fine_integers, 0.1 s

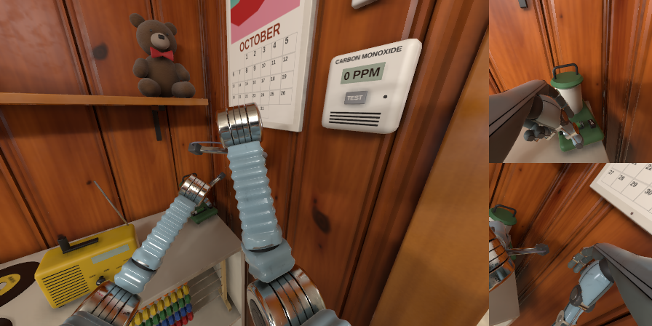R 572 84 277, 0 0 -100, 100 0 0, 108, tips 16 23 126, 25 155 127, 7 155 127, -11 156 122, -28 156 103. L 697 277 123, 41 -32 -86, -60 -80 2, 20, tips 17 -58 128, 16 -119 128, 7 -71 80, -9 -63 71, -21 -60 62. Camera 138 15 491, 93 15 -32, 16 -99 0
57176,8354,27724,22206,22212,-16,10800,1608,2282,12634,2492,15525,12730,655,15509,12731,-1141,15581,12247,-2804,15588,10298,69655,27656,12261,27182,-8917,7492,2019,1711,-5842,12780,1637,-11948,12756,695,-7075,7989,-935,-6325,7144,-2063,-6046,6244

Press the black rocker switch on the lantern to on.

done
